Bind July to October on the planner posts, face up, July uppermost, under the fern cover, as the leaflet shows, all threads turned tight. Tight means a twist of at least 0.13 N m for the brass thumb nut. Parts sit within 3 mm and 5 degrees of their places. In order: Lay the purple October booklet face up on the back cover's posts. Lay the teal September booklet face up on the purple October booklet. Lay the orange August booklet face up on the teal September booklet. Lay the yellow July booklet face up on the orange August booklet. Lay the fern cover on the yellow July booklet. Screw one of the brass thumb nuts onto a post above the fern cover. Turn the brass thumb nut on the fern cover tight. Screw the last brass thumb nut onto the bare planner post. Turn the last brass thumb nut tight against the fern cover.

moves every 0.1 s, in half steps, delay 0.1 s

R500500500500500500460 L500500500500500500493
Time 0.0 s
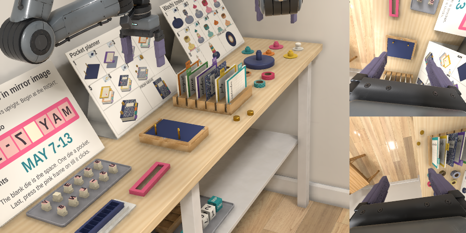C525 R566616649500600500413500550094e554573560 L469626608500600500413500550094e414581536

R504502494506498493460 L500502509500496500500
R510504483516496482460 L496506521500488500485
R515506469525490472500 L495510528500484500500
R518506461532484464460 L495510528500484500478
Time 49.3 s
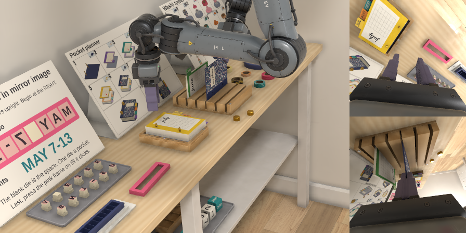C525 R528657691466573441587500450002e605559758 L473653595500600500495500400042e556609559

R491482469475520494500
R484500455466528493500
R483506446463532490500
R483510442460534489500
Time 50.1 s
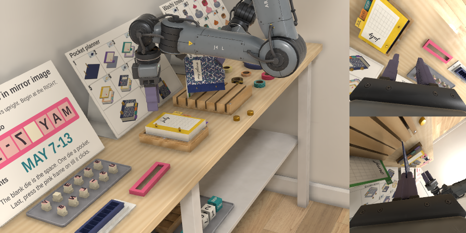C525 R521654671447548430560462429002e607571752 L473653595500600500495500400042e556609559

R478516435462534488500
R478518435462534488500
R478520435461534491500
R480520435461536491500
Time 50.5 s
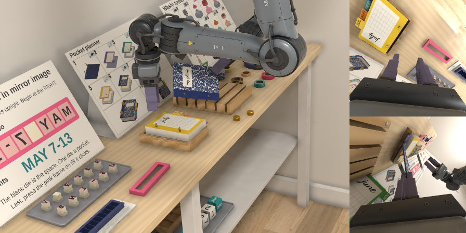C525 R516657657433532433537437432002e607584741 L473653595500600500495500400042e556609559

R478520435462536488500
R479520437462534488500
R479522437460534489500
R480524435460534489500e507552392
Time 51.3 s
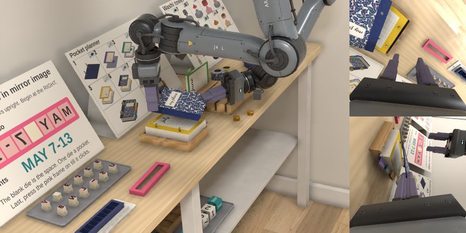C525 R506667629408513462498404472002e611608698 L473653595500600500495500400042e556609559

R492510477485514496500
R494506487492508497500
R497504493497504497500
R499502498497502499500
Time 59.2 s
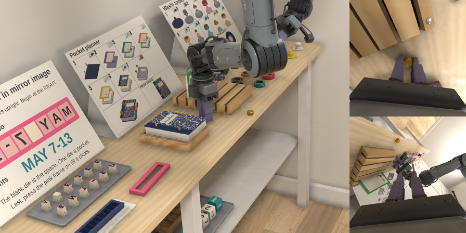C525 R565648680441541430550450429020e631549753 L509690645500600501546500411019e545611566

L497448499500496500500
L493432494498472501500
L485426487498442501500
L475428478500414500500
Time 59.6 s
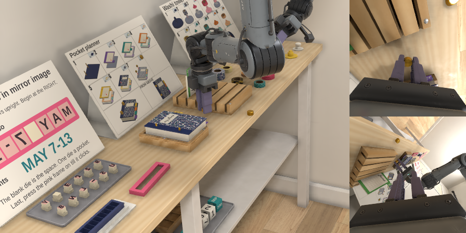C525 R565648680441541430550450429020e631549753 L508680644500600501554501416019e543611563

L462436469499396498500
L447454454499388498500
L431474443499386498500e478496479
L426492437500386500500
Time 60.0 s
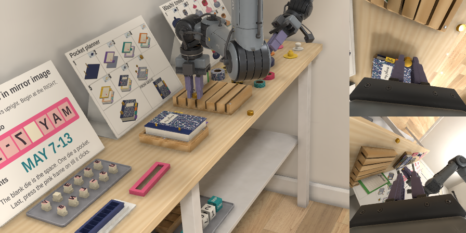C525 R565648680441541430550450429020e631549753 L500667637500600501597500474019e534611558

L427502439498386501500
L430506441497386499500
L435506448498390501500
L445504456498398501500
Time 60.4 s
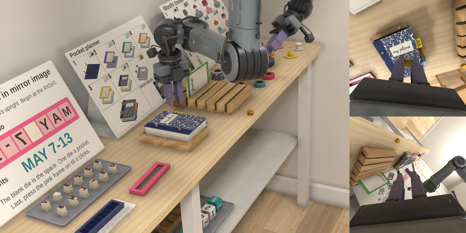C525 R565648680441541430550450429020e631549753 L484666624500600501582499558019e532611557

L454504461500408500500e492500506
L465502470500430500500e501500506
L478502479498454501500e500500504
L486502489498478501500
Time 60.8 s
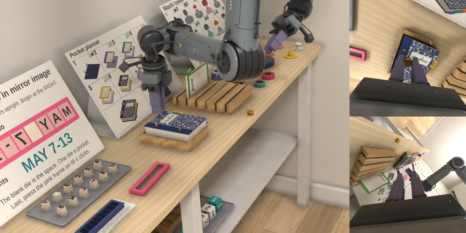C525 R565648680441541430550450429020e631549753 L474667616500600501527499596019e530611559

hold
L500500500
L500500500500500500500
hold
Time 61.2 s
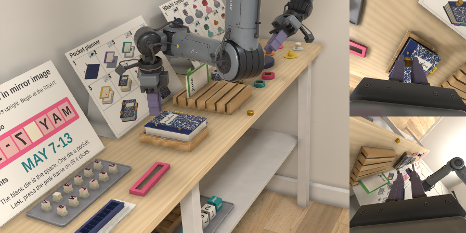C525 R565648680441541430550450429020e631549753 L472667614500600500517500599019e530611559

L498508501
L496518502
L497526503
L498528501
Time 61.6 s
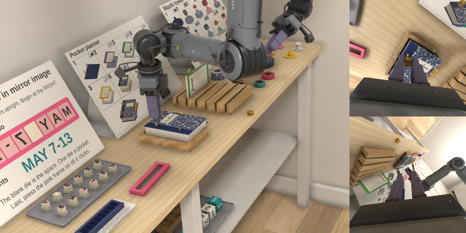C525 R565648680441541430550450429020e631549753 L471669615500600500517500599019e532611562

L500524500
L500518500
L500514500
L500512500
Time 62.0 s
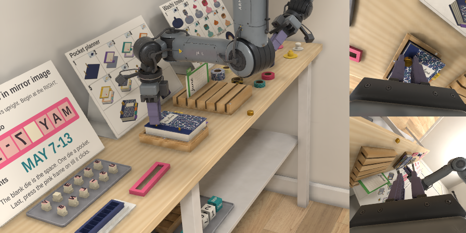C525 R565648680441541430550450429020e631549753 L472674615500600500517500599019e538612570

L500510500
L500508500
hold
hold
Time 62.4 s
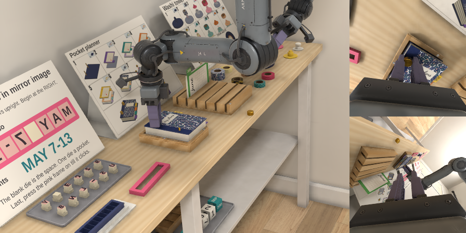C525 R565648680441541430550450429020e631549753 L471676614500600500517500599019e540612573

hold
L500502500500530500500
L501502502500562500500
L501502502500588500500
L501502502500608500500
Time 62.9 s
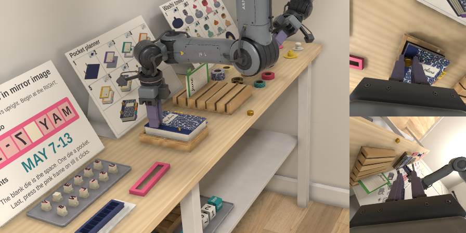C525 R565648680441541430550450429020e631549753 L471676615500600500538500592019e541612571

L501502502500616500500
L503502501500618500500
L503502501500618500500
L502502499500618500500
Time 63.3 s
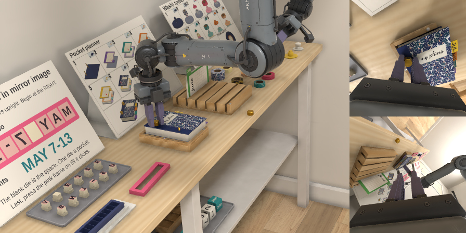C525 R565648680441541430550450429020e631549753 L471676615500600500595500532019e544611567

L502502499500618500500
L504502498500618500500
L504502498500616500500
L504502498500616500500
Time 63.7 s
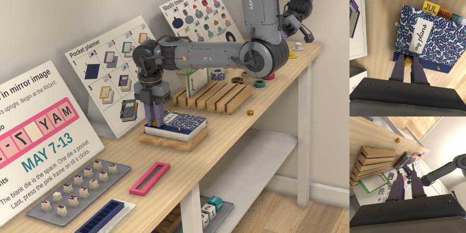C525 R565648680441541430550450429020e631549753 L471676615500600500585500447019e546611565

L504502498500618500500
L504502498500616500500
L504502498500616500500
L504502498500618500500
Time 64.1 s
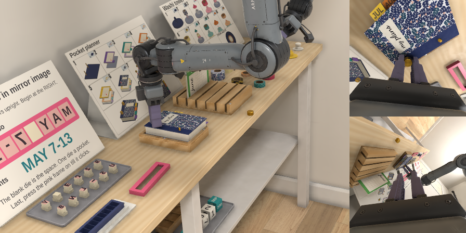C525 R565648680441541430550450429020e631549753 L471676615500600500512500401019e546611565

L502502499500618500500
L502502499500618500500
L502502499500616500500e479504507
L501502497500616500500
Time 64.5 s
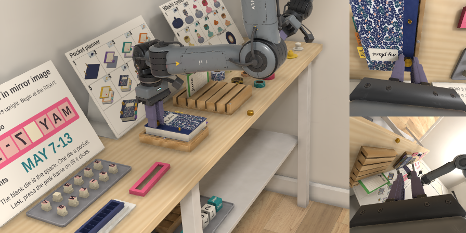C525 R565648680441541430550450429020e631549753 L471676615500600501430500429019e545611565

L501502497498616501500
L501502497498614501500
L499502498500614500500
L499502498500616500500e471500500
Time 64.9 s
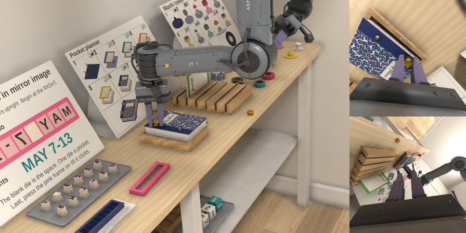C525 R565648680441541430550450429020e631549753 L472676615500600501400500509019e539612567

L499502498498616501500e485500496
L499502498499616503500e495498494
L500502500501616502500e496500495
L500502500500616500500e498500495
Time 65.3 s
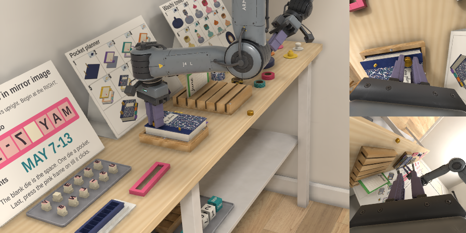C525 R565648680441541430550450429020e631549753 L472677615500600500444500583019e536612568

L500502500500616500500e498498495
L500502500501616502500e498500495
L500502500501616502500e498502496
L500502500500614500500e498500496
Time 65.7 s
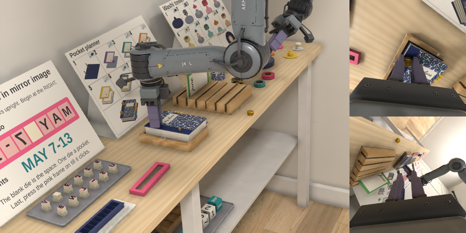C525 R565648680441541430550450429020e631549753 L472677615500600500530500595019e536612568

L501502502500616500500e494498496
L501502502500612500511e484500494
L501502502500592500500e485500496
L501502502500564500500
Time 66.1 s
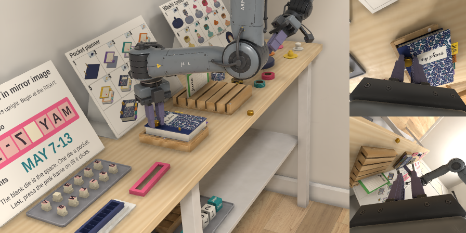C525 R565648680441541430550450429020e631549753 L472677615500600500592500538019e534612567

L501502502500534500500
hold
hold
hold
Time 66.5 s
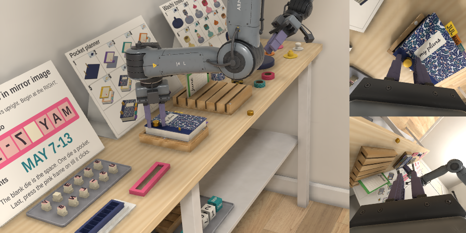C525 R565648680441541430550450429020e631549753 L472677615500600500600500508030e532611567

hold
hold
L500498500500472500500
L499498498500440500500
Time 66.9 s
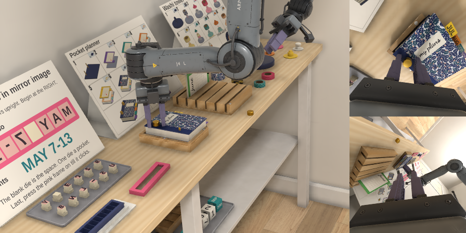C525 R565648680441541430550450429020e631549753 L472677615500600500599500511030e532611567

L502498499500412500500
L500500500500394500500
L500500500500388500500
L499500498500388500500
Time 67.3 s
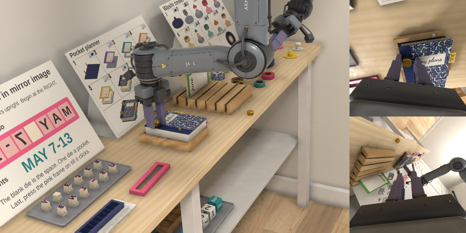C525 R565648680441541430550450429020e631549753 L472677615501600500568499573030e538612568

L500500500501388502500
L501500502498388501500
L500498500498386501500
L500500500500386500500
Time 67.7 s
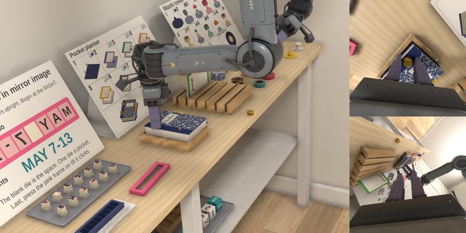C525 R565648680441541430550450429020e631549753 L472677615500600500489500599030e543611567

L499500498500388500500
L500500500500388500500
L500500500500386500500
L500500500500386500500
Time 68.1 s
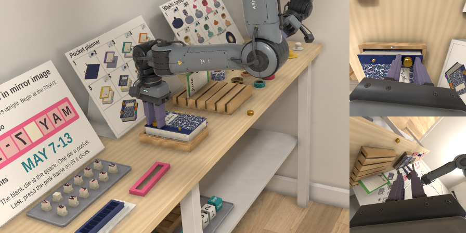C525 R565648680441541430550450429020e631549753 L472677615500600501417500555030e546611566

L498500501498388501500
L500500500498388501500
L500500500500388500500
L500500500500388500500
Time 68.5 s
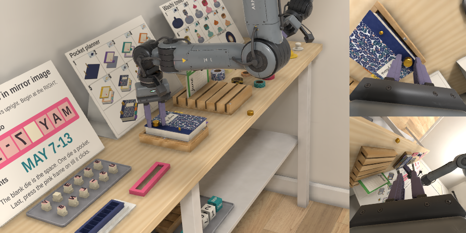C525 R565648680441541430550450429020e631549753 L472677615500600500404500472030e547611565

L500500500500386500500
L499500498500386500500e486504513
L500500500500386500500
L501500502499388498500
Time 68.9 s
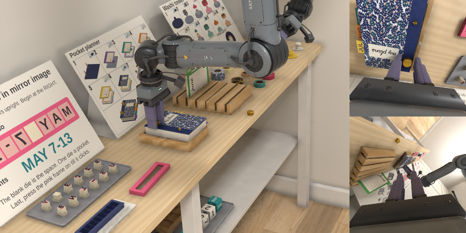C525 R565649680441541430550450429020e631549753 L472677614499600501460500409030e545611567

L500500500499388498500
L500500500500386500500
L500500500500388500500
L500500500499388498500
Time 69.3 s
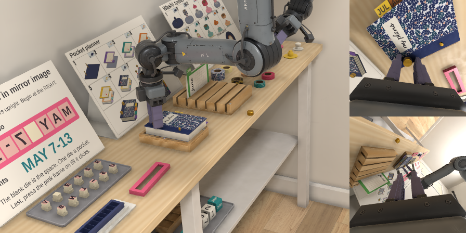C525 R565648680441541430550450429020e631549753 L472676615499600501544501410030e542612571

L500500500499388498500e489500509
L500500500500388500500e500500500
L501502497500386500500e501500497
L498500501500386500500e500500500
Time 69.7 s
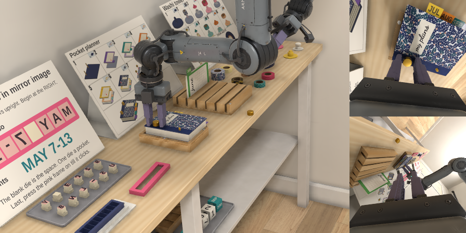C525 R565649680441541430550450429020e631549753 L472677614500600500597500475030e540612574

L500500500500386500500e499498498
L500500500500390500483e500500500
L500500500500410500500e500500500
L500500500500436500500
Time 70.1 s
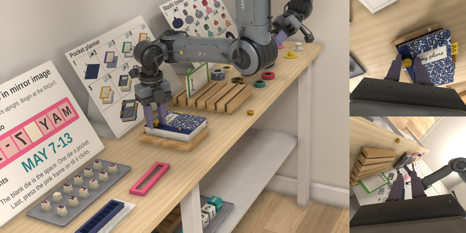C525 R565648680441541430550450429020e631549753 L472677615500600500583500555030e540612574

L500500500500466500500e501500502
hold
hold
hold
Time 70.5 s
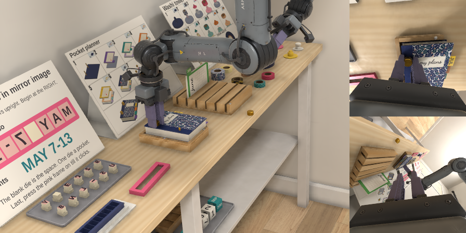C525 R565648680441541430550450429020e631549753 L472676614500600500570500572019e540612574

L500500500500500500490
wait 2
L500500500500528500500
L500500500500562500500
L500500500500588500500
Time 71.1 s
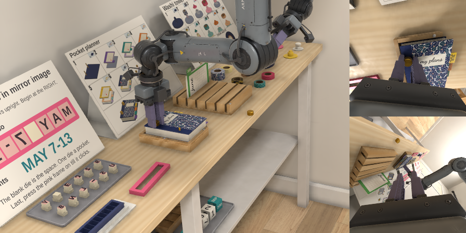C525 R565648680441541430550450429020e631549753 L472677615500600500580500560019e540612573

L500500500500604500500
L500500500500612500500
L502500499500612500500
L502500499500614500500
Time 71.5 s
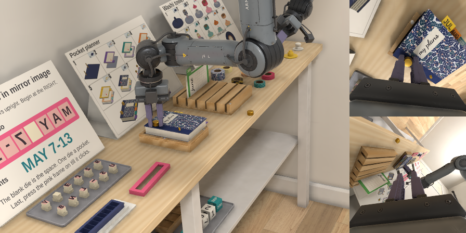C525 R565648680441541430550450429020e631549753 L471677615500600500599500486019e543611569

L502500499500614500500
L502500499500614500500
L502500499500614500500
L502500499500612500500
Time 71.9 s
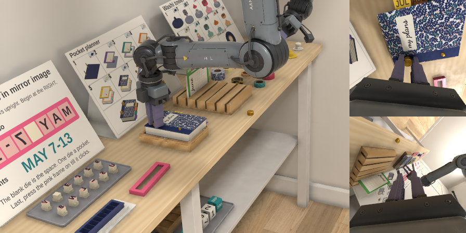C525 R565648680441541430550450429020e631549753 L471677615500600500553500415019e546611566

L502500499500612500500
L502500499500614500500
L502500499500614500500
L502500499500612500500
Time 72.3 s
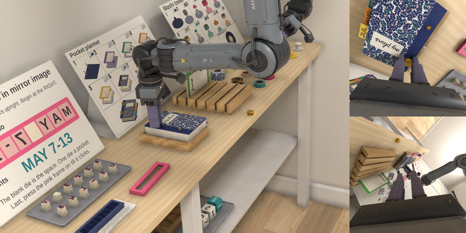C525 R565648680441541430550450429020e631549753 L471677615500600500469500405019e547611565

L502500499500612500500
L502500499500612500500
L502500499500612500500
L501502497500614500500
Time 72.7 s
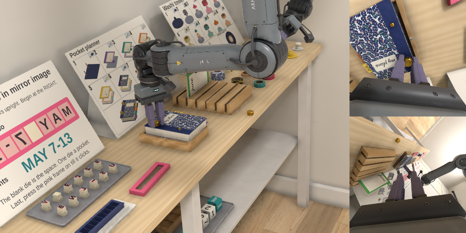C525 R565648680441541430550450429020e631549753 L472677615500600500408500461019e546611565

L501502497500614500500
L501500497500612500500
L499500498500612500500
L499500498500614500500
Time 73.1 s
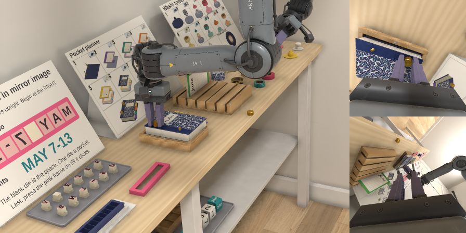C525 R565648680441541430550450429020e631549753 L472677615500600500411500546019e542611566

L500500500501612502500
L500500500501612502500
L500500500500614500500e485500500
L500500500500612500500e501500502
